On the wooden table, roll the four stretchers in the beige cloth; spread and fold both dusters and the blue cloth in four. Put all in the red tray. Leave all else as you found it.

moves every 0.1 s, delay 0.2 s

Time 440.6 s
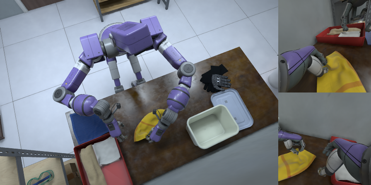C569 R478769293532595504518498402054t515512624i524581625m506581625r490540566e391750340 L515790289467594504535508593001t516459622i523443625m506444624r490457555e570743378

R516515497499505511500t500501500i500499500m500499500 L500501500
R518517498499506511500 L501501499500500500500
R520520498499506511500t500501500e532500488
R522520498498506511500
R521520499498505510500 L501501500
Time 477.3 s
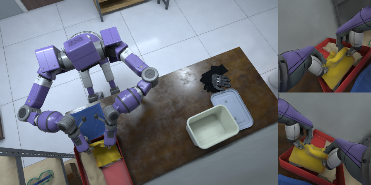C569 R430774271520598497536490407002t515540622i523557625m506558624r490543556e342755315 L454774277483598488492511599001t516459622i523443625m506444624r490457555e514729360

R505509484501498501500 L506509486501498500500e493503494
R505510485502498501500 L505509487501498500500
R505510485502498500500 L505511487502498500500
R505512486501498500500 L506512488502498500500
R503509489 L504509490501498500500
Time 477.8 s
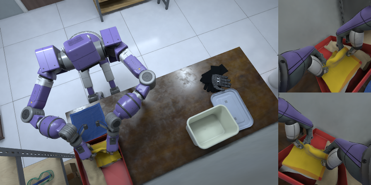C569 R432779263519598501540493408002t515540622i523557625m506558624r490543556e347756314 L456779269482598490489508599001t516459622i523443625m506444624r490457555e510731357

R503506493501499500500 L503506493
R501503496 L501503497
R500501498500500500500
R500500500
hold
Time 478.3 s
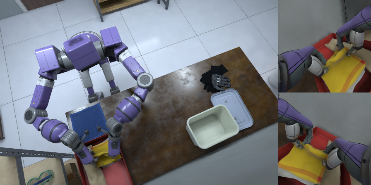C569 R434782259519598503541495409002t516540622i523557625m506558624r490543556e350756314 L458782266482598492487506599001t516459622i523443625m506444624r490457555e508733355

hold
hold
R500500499t501506498i499496499r500500501 L501500498t500493498i500504499m500503499r500500501
R501500497t501500500i499500500m500499500r500499504 L501500497t499499500i500501500m500499500r500502505
R502499496t500491502i500506501m500506501r500499507 L500500496t499509502i500494501m500493501r500502508
R502499496t499491502i501505501m500505502r500500507 L500500496i500496501m500495501r500500507
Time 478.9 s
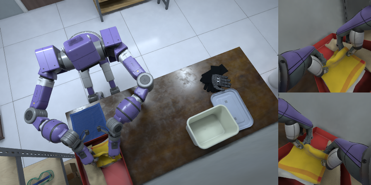C569 R434782259519598503541494409002t516540622i523557625m506558624r490543556e350756313 L458782265482598492487506599001t517459623i523443625m506444624r490457556e508733355

R502499496t499486501i501510500m500510501r500499506 L500499496t499513501i500491500m500491501r500501506
R501500496t499495501i500503500m500502501 L501499496t499504500i500498500m500498500
R502500497t500493500i500506500m500505500 L501500496t500507500i500494500m500494500
R502500497t500498500i500502500m500502500 L500500496t500502500i500498500m500498500
R502500496t500493500i500507500m500507500 L500500496t500507500i500493500m500493500
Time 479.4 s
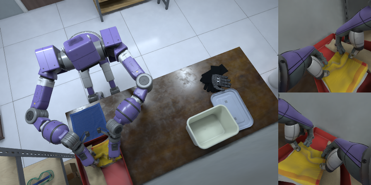C569 R435782256519598503541494409024t515527624i524566625m506566626r490541566e352756313 L459782263482598492487506599021t515471624i523435625m506435625r490460566e507733354

R501500496t500499500i500501500m500501500 L500500496t500502500i500498500m500498500
R502499496t500494500i500506500m500506500 L501500496t500507500i500494500m500494500
R502499497t500498500i500502500m500502500 L501500496t500502500i500498500m500498500
R502500497t500493500i500507500m500507500 L501500496t500507500i500493500m500493500
R501499496t500498500i500501500m500501500 L500499496t500502500i500498500m500498500
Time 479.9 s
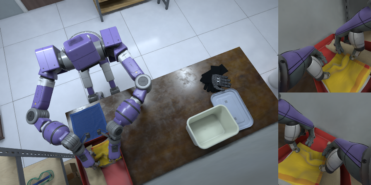C569 R436782254519598503541494409036t515521624i524572625m506572626r490541566e353756312 L459782261482598492487506599035t515478624i523428625m506428625r490460566e505733353

R500494495t500494500i500506500m500506500 L501494496t500507500i500494500m500493500
R499488495t500495500 L503487497i500495500
R497479497 L506478499
R495470498e499483496 L507470501e503483503
R492465499e498480496 L507465504
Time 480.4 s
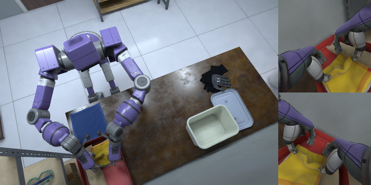C569 R436779252519598503541494409050t515514624i524579625m506580626r490541566e355753311 L459779259482598492487506599050t515485624i523421626m506420625r490460566e504732353

R490466500e496482498 L506466507
R489469502 L506469508
R491477504 L506477509
R495487503 L503488505
L501495502
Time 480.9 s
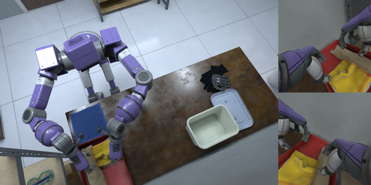C569 R431762253519598503541494409052t514513624i524580625m506580626r490541566e353745310 L463762262482598491487506599051t515486624i523420626m506420625r490460566e507723356

hold
hold
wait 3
R501501500
hold
hold
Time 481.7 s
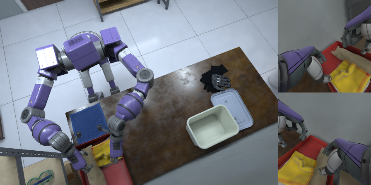C569 R431760253519598503541494409052t514513624i524580625m506580626r490541566e353745310 L463760263482598492487506599051t515486624i523420626m506420625r490460566e508723356

hold
R502505502500499500500t501501500i500499500m500499500 L498505500501499500500t500499500i500501500m500501500
R505510503500498501500t501503500i500497500m500497500 L497511499501498500500t500497500i500503500m500503500
R508515504501496501500t501506500i500498500m500497499 L496517499501497500500t501495500i500502500m500502500
R509518505501495501500t500502500i500498500 L496520499501496500500t501491499i500503499m500503499r500500498
R509520505501495501500t500502500m500498500 L495522500501495500500t500501500i500501500m500501500r500500501
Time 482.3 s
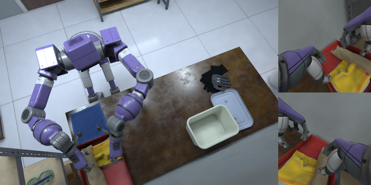C569 R433764254518598504544495410047t515516624i524578625m506578626r490541566e353746310 L462764263483598492484505599047t515484624i523422626m506422625r490460566e507724355

R508521505501495501500t500506499i500496499m500496499r500500499 L495524500501495500500t500497500i500503500m500503500r500500499
R506519503501495501500t500504500i500496500m500496500r500499500 L496523500501496500500t499501500i500501500m500501500r500500501
R505520503501495501500t500503500i500498500m500499500 L497523500502496500500e497506498
R504519503500496500500t499500501m500499501r500500501 L498522500501497500500t500495500i500502500m500502500r500500499
R503520503t500501500i500499500m500499500 L498522500t500499500r500500501
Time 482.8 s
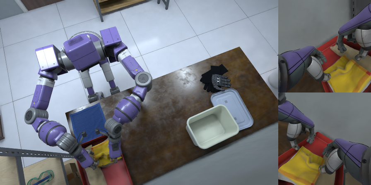C569 R436773256516598507551497414037t516521624i524574625m506574625r490540565e355751311 L461775263483598493477503597041t515480624i523424625m506424625r490460566e505729353

R501518501500499500500t500507498i500496499m500496499r500501498 L498523500t500499500i500501500m500501500r500500501
R501517501t500500499i500498500m500499500r499500500 L499522500t500494499i500504499m500504499r500500499
R501514501t500498500r500500501 L499517500t500500501i501500500m500501500r500499500
R501510501r500500501 L500512500t500495500i500502500m500503500r500500499
R500505500 L500506500t500504501i500500501m500500501r500500501
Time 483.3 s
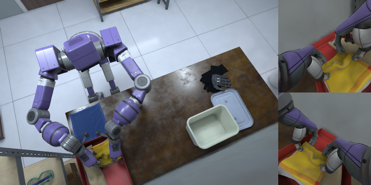C569 R437783257516598507554498416032t515524623i524572625m506572625r490540565e354756312 L460786263483598493475502597033t515476624i523428625m506427625r490460565e505734353

Lt500503500
L500500500
hold
hold
hold
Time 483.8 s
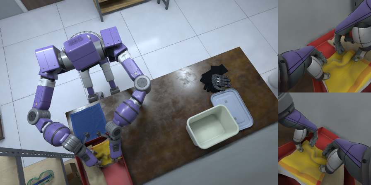C569 R437785257516598507554498416035t515522624i524572625m506572625r490541566e354757312 L460788263483598493475502597036t515479624i524428626m506428626r490460566e505735353

Rt500501500m500499500 L500500501t500498500i500502500m500501500
Rt500506499i500497499m500497499r500500499 L500500502t501493499i500504499m500504499r500500498
R499500501t500504500i500496500m500496500r500499500 L499500502t500496500i500504500m500504500r500501500
Ri500499500m500499500 Lt500496499m500502499r500500499
Rt500499501m500499501r500500501 L500500501t500500501m500501500r500500501
Rt500502500i500496500m500496500 L500500502t500497500i500505500m500505500
R499500501t500503500i500496500m500495500 L500500502m500504501
